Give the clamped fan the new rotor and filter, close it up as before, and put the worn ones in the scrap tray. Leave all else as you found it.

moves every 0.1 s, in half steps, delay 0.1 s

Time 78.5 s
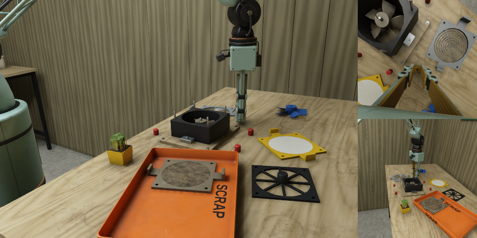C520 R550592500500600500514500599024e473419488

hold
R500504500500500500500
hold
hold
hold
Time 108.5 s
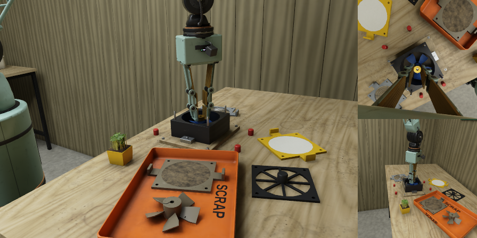C520 R513579477500600500401500484024e450395473

R502502499500586500500
R502502499500586500500
R502502499500586500500
R502502499500586500500
R502502499500586500500
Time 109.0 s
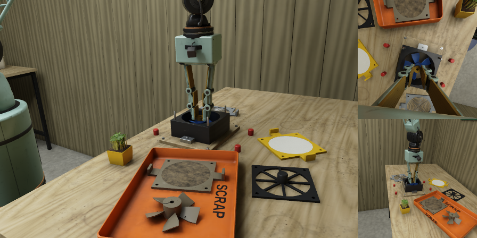C520 R513579477500600500418500558024e450395473

R502502499500586500500
R502502499500586500500
R502502499500568500500
R502502499500536500500
hold
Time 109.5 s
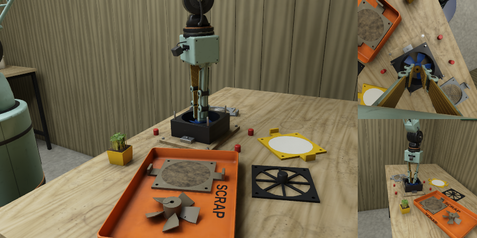C520 R513579477500600500473500596024e450395473

hold
hold
R502502499500500500510
R502502499500500500509
hold
hold
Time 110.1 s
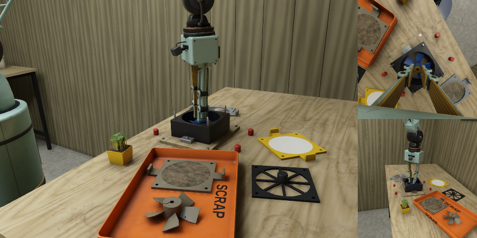C520 R513579477500600500475500597033e450395473

hold
hold
R498500501500492500500
R498498501500476500500
R500498500500454500500
R500500500500434500500
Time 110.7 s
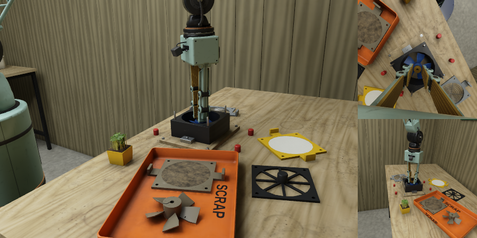C520 R513579477500600500464500593033e450395473

R500502500500422500500
R500500500500418500500
R500500500500416500500
R500500500500416500500
R500500500500418500500
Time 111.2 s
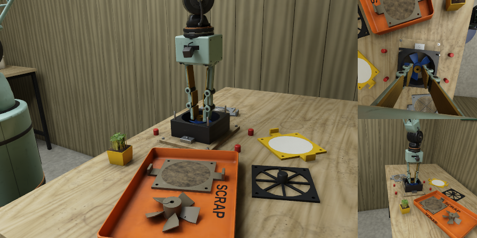C520 R513579477500600500411500546033e450395473

R500500500500418500500
R500500500500418500500
R500500500500418500500
R500500500500418500500
R500500500500418500500
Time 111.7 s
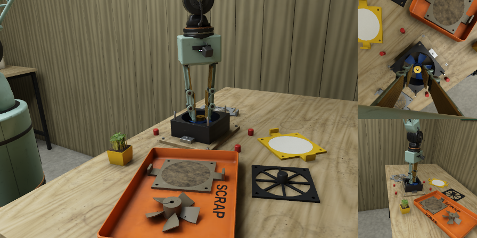C520 R513579477500600500404500472033e450395473

R500500500500416500500
R499500498500416500500
R500500500500418500500
R500500500500418500500
R500500500500418500500
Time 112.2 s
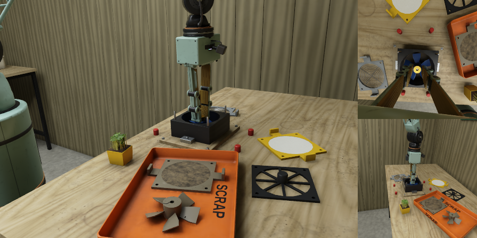C520 R513579477500600500450500413033e450395473

R502500499500418500500
R502500499500416500500
R500500500500416500500
R498500501500418500500
R500500500500418500500
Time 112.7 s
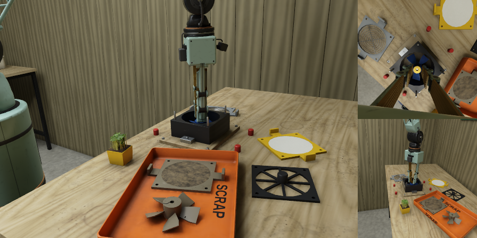C520 R513579477500600500524500403033e450395473

R500500500500418500500
R500500500500418500500
R500500500499418498500
R500500500499416498500
R500500500500416500500
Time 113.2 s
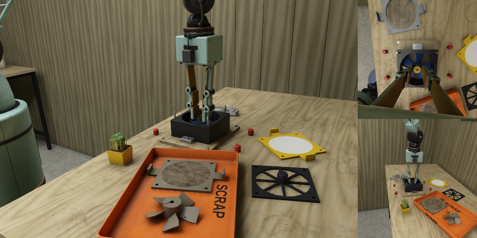C520 R513579477500600500584500446033e450395473

R500500500500418500500
R500500500500418500500
R500500500500418500500
R500500500500418500500
R500500500500418500500
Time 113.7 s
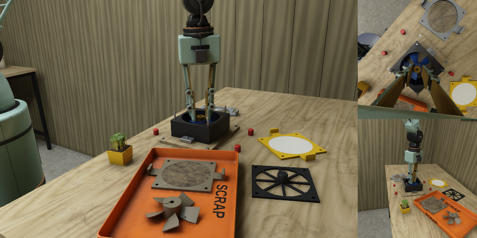C520 R513579477500600500598500519033e450395473

R500500500500418500500
R500500500500418500500
R500500500500418500500
R500500500500432500500
R500500500500464500500
